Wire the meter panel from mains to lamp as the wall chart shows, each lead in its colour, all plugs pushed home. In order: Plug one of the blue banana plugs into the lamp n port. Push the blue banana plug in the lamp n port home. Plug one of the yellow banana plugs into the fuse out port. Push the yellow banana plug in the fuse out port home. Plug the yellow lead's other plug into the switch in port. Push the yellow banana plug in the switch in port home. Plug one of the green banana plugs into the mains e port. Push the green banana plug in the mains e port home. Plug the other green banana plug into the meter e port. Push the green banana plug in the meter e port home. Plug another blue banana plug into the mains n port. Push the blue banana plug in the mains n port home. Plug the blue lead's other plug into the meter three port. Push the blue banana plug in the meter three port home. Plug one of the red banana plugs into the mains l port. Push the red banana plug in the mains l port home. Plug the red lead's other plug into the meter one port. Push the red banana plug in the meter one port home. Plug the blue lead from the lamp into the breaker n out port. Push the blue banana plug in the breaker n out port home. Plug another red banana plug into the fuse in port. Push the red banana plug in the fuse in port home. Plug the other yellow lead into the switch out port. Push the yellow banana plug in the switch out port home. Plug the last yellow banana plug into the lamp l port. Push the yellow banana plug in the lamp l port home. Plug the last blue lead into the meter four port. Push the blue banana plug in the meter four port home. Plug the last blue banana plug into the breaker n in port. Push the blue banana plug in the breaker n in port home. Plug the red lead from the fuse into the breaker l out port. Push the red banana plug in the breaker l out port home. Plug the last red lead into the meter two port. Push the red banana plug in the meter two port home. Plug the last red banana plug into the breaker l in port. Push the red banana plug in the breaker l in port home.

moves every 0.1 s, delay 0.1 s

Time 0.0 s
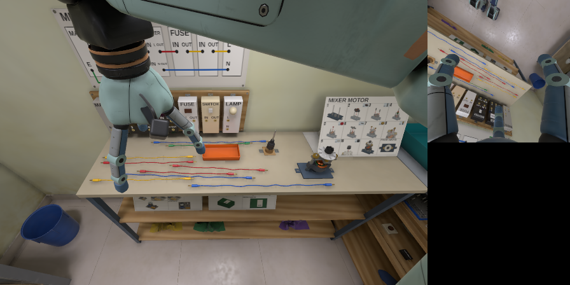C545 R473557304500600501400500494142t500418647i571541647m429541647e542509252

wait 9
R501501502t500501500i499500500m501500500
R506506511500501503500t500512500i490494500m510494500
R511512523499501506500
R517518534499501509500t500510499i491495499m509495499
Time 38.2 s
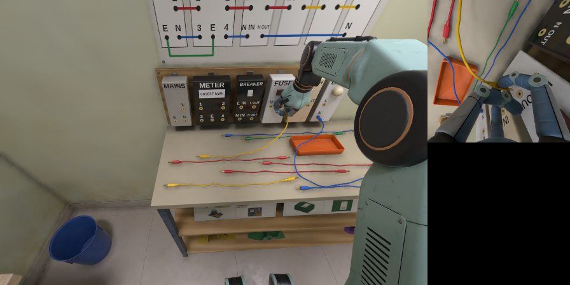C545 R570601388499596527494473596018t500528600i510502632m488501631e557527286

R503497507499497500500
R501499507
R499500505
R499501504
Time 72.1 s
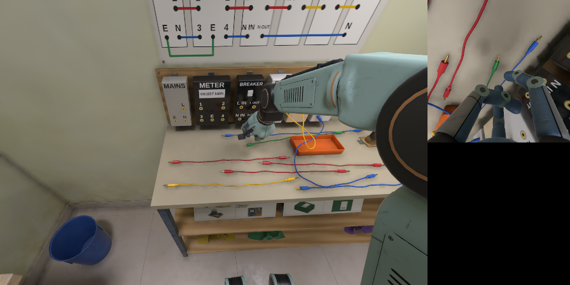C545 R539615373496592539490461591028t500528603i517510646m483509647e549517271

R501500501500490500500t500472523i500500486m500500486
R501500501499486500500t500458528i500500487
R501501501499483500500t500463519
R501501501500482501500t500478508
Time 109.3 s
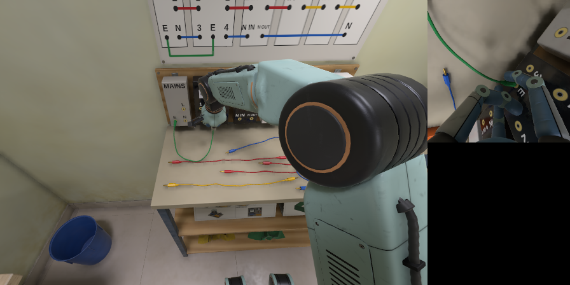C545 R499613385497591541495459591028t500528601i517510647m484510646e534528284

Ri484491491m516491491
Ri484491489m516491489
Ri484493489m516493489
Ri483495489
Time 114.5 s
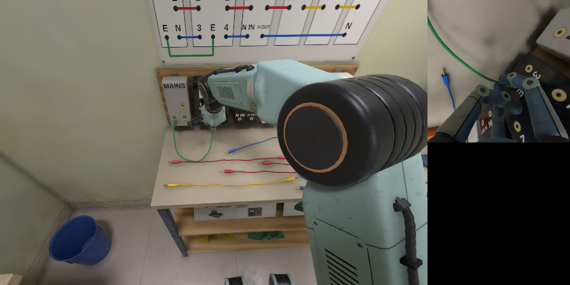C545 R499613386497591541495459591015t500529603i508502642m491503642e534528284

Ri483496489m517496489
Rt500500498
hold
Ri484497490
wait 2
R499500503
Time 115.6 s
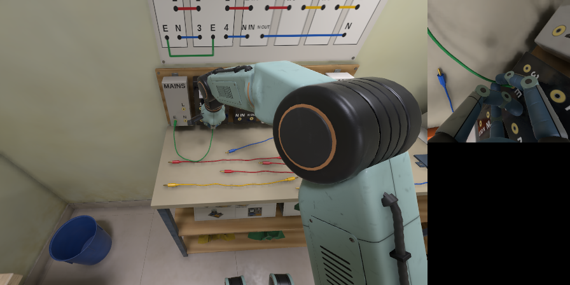C545 R498613389498592540495460591015t500528601i508495639m491495639e532531288

R499501516
Rt500499499
hold
hold
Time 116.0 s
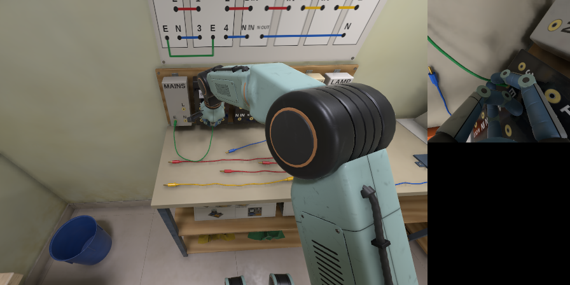C545 R498613392498592540495460592021t500528600i507489636m491489636e532533290

R499501510t500500501
R499501511
Rt500501502
hold
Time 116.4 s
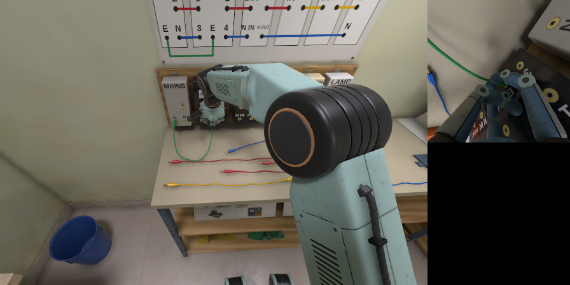C545 R498612393498592540495460592020t500528601i507489636m491489636e532534291

hold
R500502501
R501502495t500498497
R501502495t500498497m517507494
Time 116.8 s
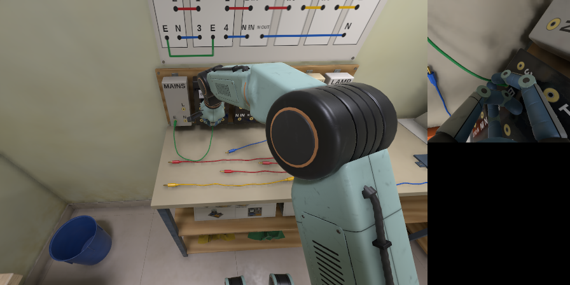C545 R498612391498591540495460591018t500528602i507492637m491492638e532533289

Rt500499498i484503492m517503492
Rt500501500i483500490m517500490
Rt500501501i483499490
Rt500501501i505504503m495504503
Rt500501502i509505502m490505502
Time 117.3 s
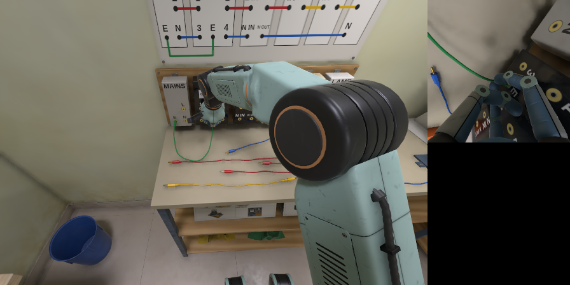C545 R498612390497591540495459591014t500528600i507496639m492496639e532531288

Ri508505500m492505500
Rt500500502i507505499m493505499
Ri509508504m492508504
Rt500500498i503507505m498507505
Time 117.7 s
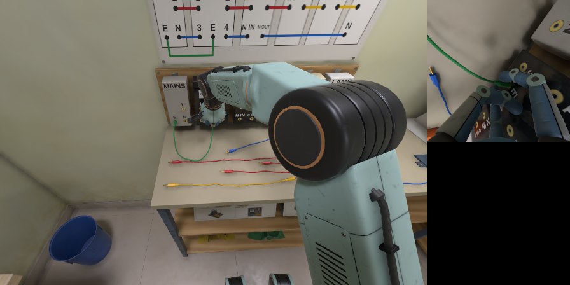C545 R498613390498591540495459591027t500528603i518503640m481503641e532532288

Ri498505504m502505504
Ri497503503m503503503
Rm502502502
Rt500500501
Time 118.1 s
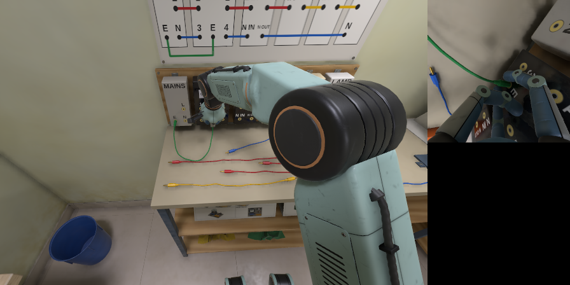C545 R498613390498591541495459591029t500528601i517509646m483509646e532532288

Ri499501501m501501500
Rt500500502
Rm501500500
R500499499t500489513i497498491m503499491
R500494492t500463528i502501489m499501489
R501489485500499500500t500461526i502501489m499501489
R504487481500493500500t500471516i502501494m498501494
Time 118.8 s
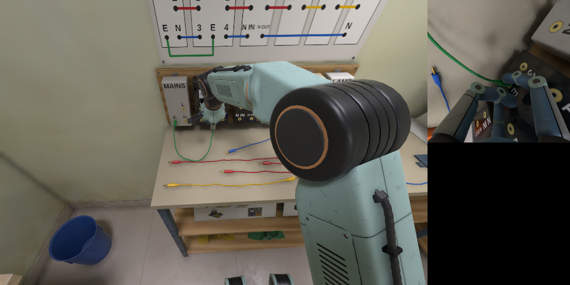C545 R498612389498591541495459591016t500515616i514508639m486508639e533530286

R506490482499487500500t500483506
R508496486499484500500
R508500491499482500500
R509502494499481500500t500498500
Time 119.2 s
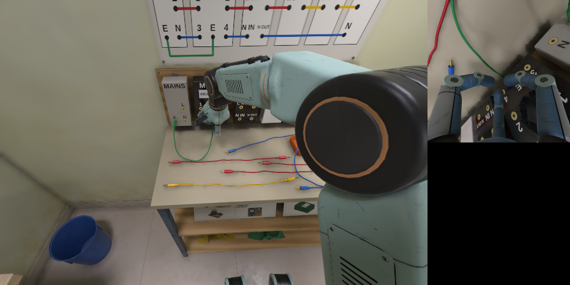C545 R500608381491591540480459589020t500483633i516509633m484509633e537524280

R508503495499481500500
R508504496499481500500
R508504496499481500500
R508504496499481500500
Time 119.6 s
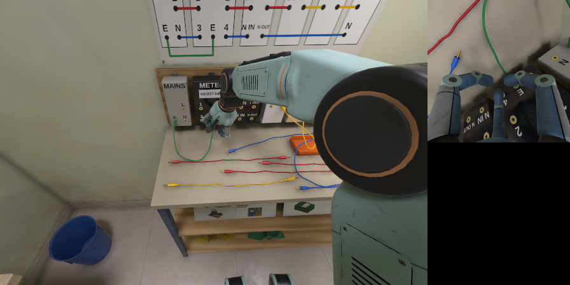C545 R504609379481592534455461580021t500481633i516509633m484509633e540523279

R508504495499481499500
R508504496499481499500
R508504496499481500500
R508503496500481500500
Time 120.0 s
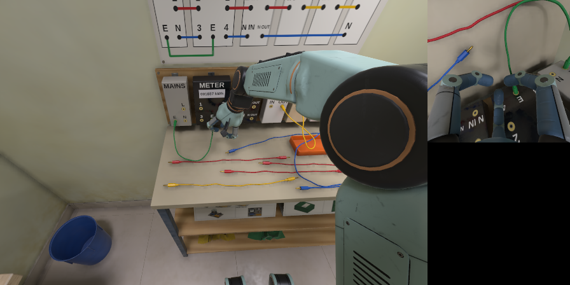C545 R507611376472593525431462562021t500481633i516509633m484509633e543524281

R507503496500481500500
R507504496500482499500
R508504496499482499500
R508504496499481500500
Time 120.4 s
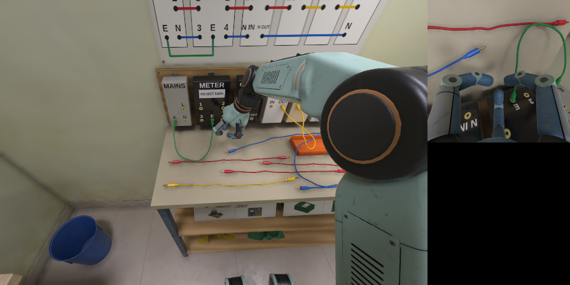C545 R511613374467593516416463539021t500481633i516509633m484509633e545526284

R508503497500481500500
R507504496500481499500
R507504496500482499500
R507504496500482499500
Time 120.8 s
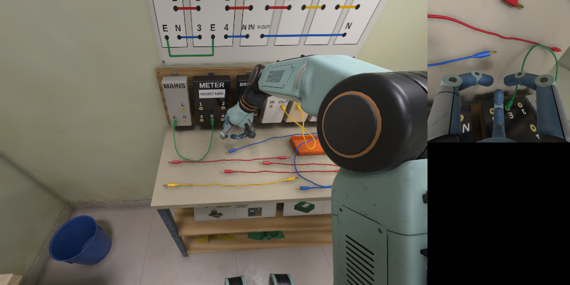C545 R514614372464593506408464517021t500481633i516509633m484509633e546528287

R507504496500481499500
R507504497500481500500
R507503497500482500500
R507504496500482499500
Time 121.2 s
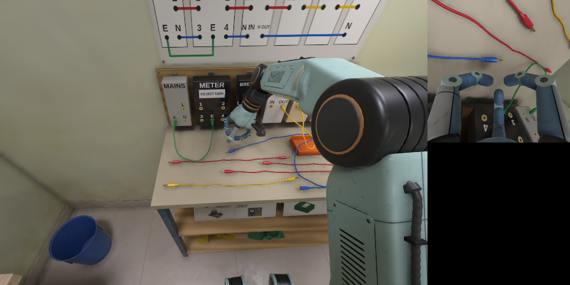C545 R517616370465594495407465487021t500481633i516509633m484509633e547532291

R507504496500482499500
R506503497500486499500
R504502498500490500500
R501500499500495500500
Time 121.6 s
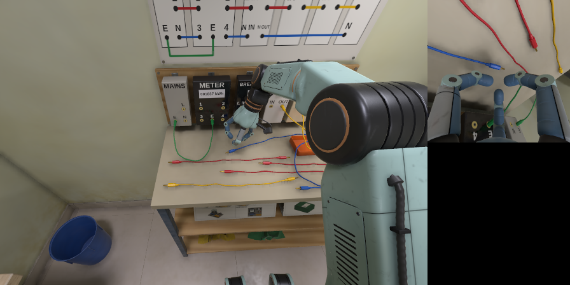C545 R520617368468594487413466465021t500481633i516509633m484509633e547534293

hold
hold
hold
Rt500509507
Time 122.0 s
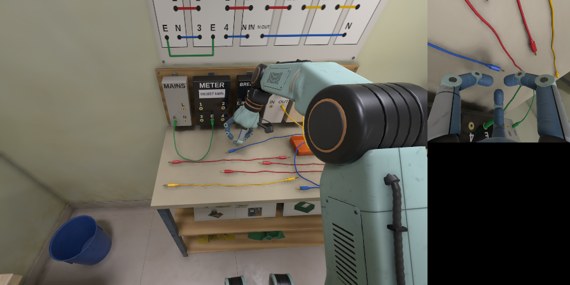C545 R520617368469594487414466463021t500481633i516509633m484509633e547534294

Rt500513502
Rt500520492
Rt500522487
Rt500520485
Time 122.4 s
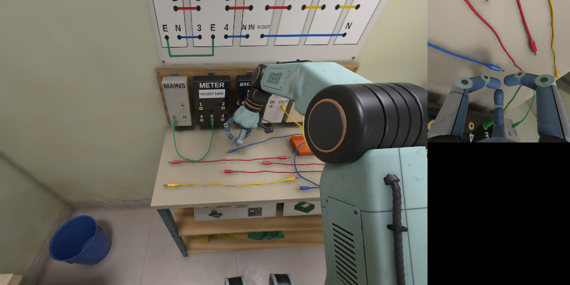C545 R520617368469594487414466463010t500502629i516509633m484509633e547534294

Rt500518484
Rt500516482
Rt500514483
hold
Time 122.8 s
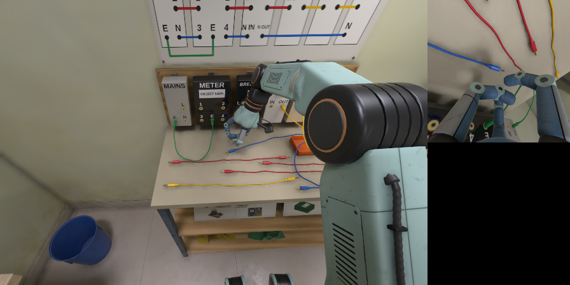C545 R520617368469594487414466463025t500524608i516509633m484509633e547534294

Rt500504494
hold
hold
R501508500
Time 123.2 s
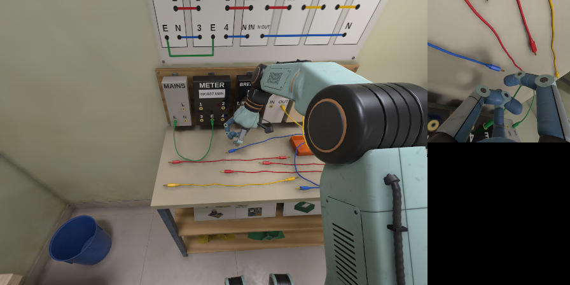C545 R520617368469594487414466463028t500528602i516509633m484509633e547534294

R501516500t500500501
R501523500500501500500
R501526500
R501523501500501500500
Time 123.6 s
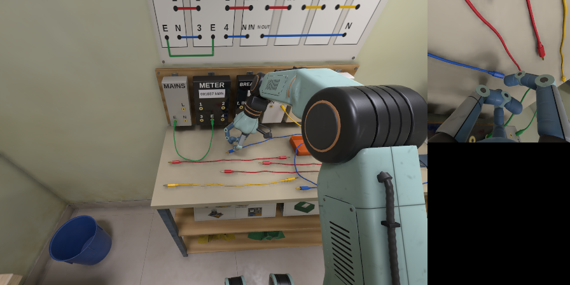C545 R521627368469594486413466463028t500528603i516509633m484509633e547537296

R501517501t500500498
R501510500
R500505500
R500502500
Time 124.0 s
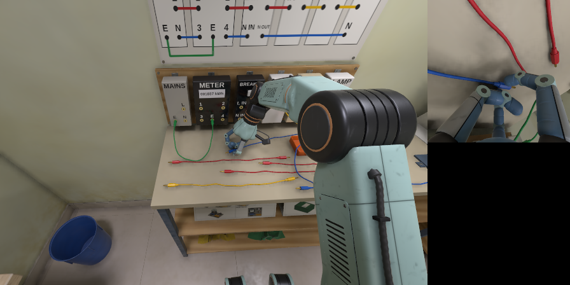C545 R521632368468594487413466464028t500528601i516509633m484509633e547538297

R500501500
Rt500500501
hold
Rt500500502i492496502m507496502
Rt500500501i491495500m508495501
Ri490494496m513493490
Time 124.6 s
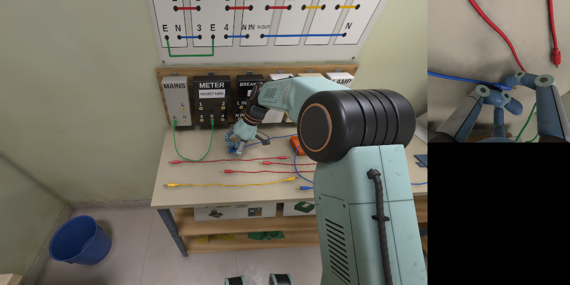C545 R521632369468594487413466464023t500528602i513508634m486508634e547538297

Rt500500498i492495501m513493489
Rt500499498i487493489
hold
hold
